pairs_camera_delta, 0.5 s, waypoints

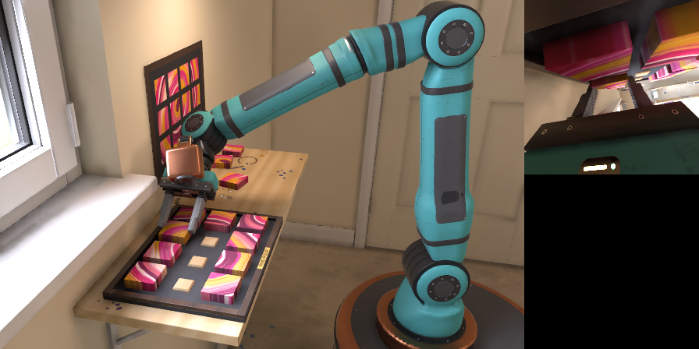R -172 102 947, -19 86 -46, 97 10 -21, 54. Camera 1372, 0 -91 -42

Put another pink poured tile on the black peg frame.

position x=+0 y=+7 z=+3 grip=-10
